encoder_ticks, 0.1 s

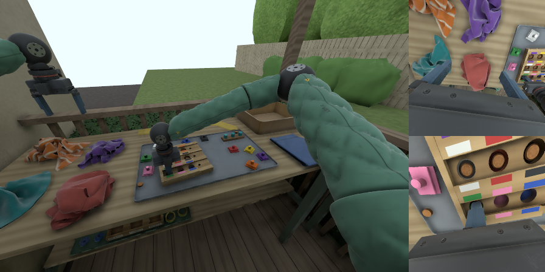R joints 107 20 -112 115 -81 69 -104, 613 77 836, 0 0 -100, 24 -97 0, 0. L joints 116 63 -98 99 104 -103 37, 739 451 1107, 0 0 -100, 0 -100 0, 110. Torso joints 530. Camera 146 -11 1314, 84 -14 -53, -16 -99 0
3269,2271,769,3351,1121,2830,867,0,3368,2765,930,3173,3230,877,2464,110,530

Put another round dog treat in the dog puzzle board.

3268,2268,770,3350,1121,2830,869,0,3368,2765,930,3173,3230,877,2463,110,530
